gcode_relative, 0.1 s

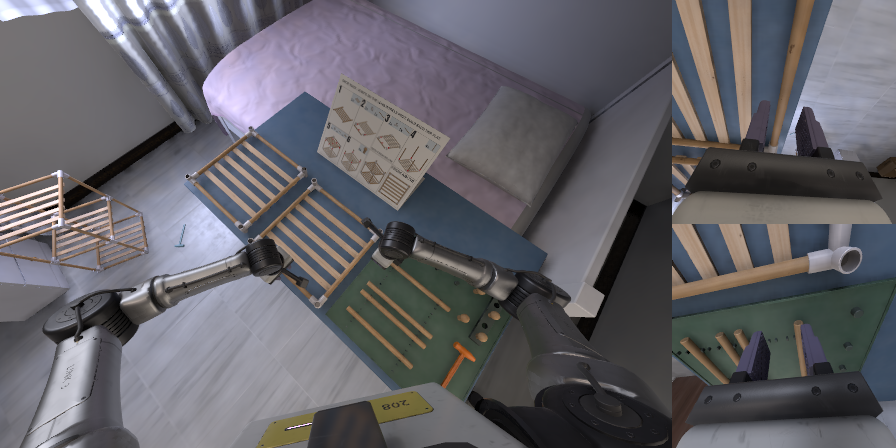R 349 -187 83, 0 0 -100, 62 -78 0, 40. L 366 141 70, 0 0 -100, -63 78 -1, 34. Base. Camera 215 -10 784, 36 -6 -93, -17 -98 0

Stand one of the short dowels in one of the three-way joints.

T1 G91 G1 X-12.2 Y-16.9 Z-1.0
